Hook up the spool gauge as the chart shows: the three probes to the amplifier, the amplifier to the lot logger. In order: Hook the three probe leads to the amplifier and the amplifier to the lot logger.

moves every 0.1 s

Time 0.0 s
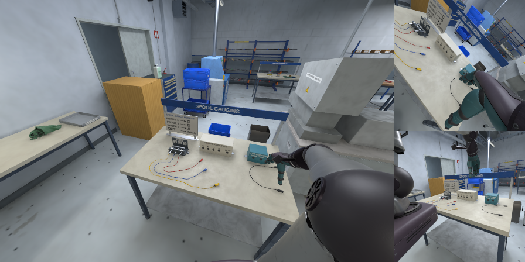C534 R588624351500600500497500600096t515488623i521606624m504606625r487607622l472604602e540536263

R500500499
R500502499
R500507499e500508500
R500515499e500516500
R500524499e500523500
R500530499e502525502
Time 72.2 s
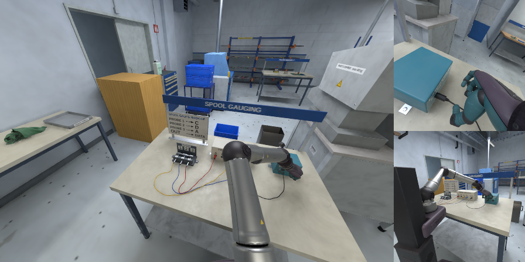C534 R639665379509595528595500470031t516515608i515579609m506544574r490541564l479539558e534581334

R516477450r500499501l500500501
R518478450501500500500r500499501
R518479450
R518479452r500500501
R516481455
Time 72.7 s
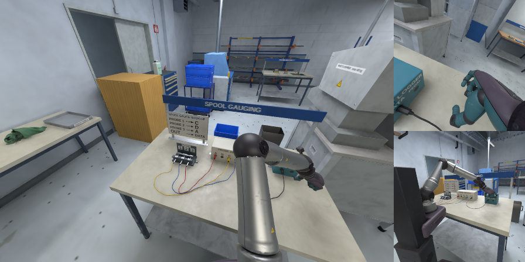C534 R646656357509595529595500469032t516514608i516579609m506543574r490540566l479539559e540566324

R513484463
R509489473
R505493485
hold
hold
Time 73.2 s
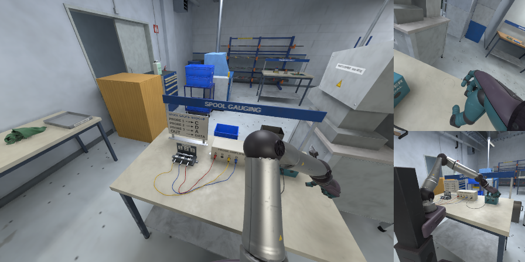C534 R650651346509595529595500469032t516514608i516579609m506543574r490541566l479539559e543560317

hold
hold
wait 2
R509498490500496500500
R518496481500493500500
R526494473501490500500
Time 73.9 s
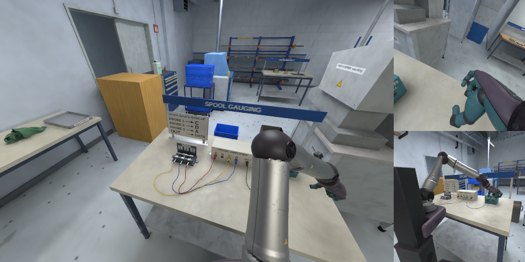C534 R654650342508595529597500474032t516514608i516579609m506543574r490541566l479539559e548558314

R527494473501489500500
R523493477500490500500
R517494483500492499500
R509496490
hold
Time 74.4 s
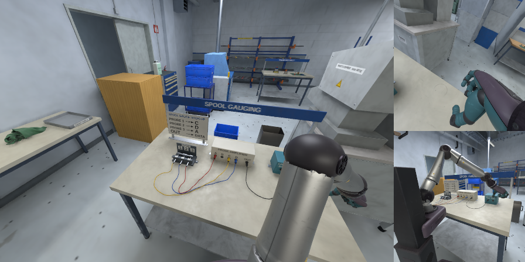C534 R662649335505595530599500486032t516514608i516579609m506543574r490541566l479539559e561551301

hold
hold
hold
hold
hold
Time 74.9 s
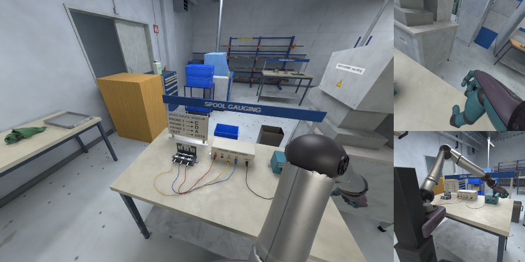C534 R662648334505595530599499486032t516514608i516579609m506543574r490541566l479539559e561551300

hold
hold
hold
hold
hold
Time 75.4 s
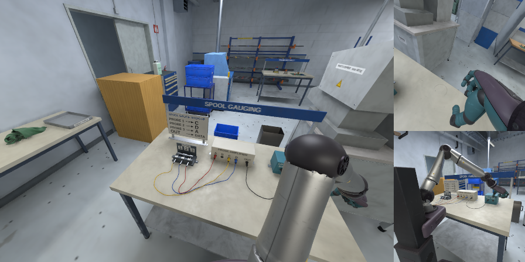C534 R662648334505595530599499486032t516514608i516579609m506543574r490541566l479539559e561551300

done
